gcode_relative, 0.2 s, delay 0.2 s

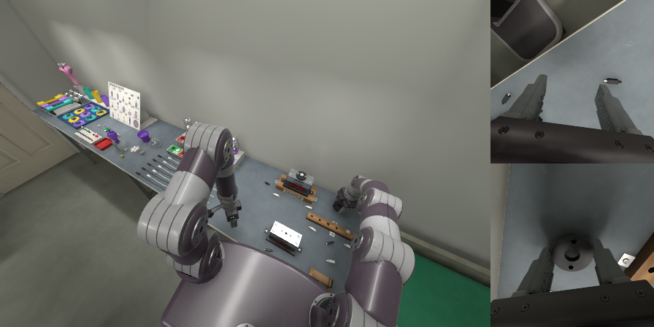R 591 -284 33, 0 1 -100, -91 -41 -1, 55. L 272 209 129, 0 0 -100, 76 65 0, 70. Base. Camera 16 29 867, 60 26 -76, 39 -92 0

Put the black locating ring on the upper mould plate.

T1 G91 G1 X-29.3 Y41.0 Z25.3 A-0.2 B0.0 C-2.8 S45.1
T2 G91 G1 X-0.3 Y0.4 Z0.0
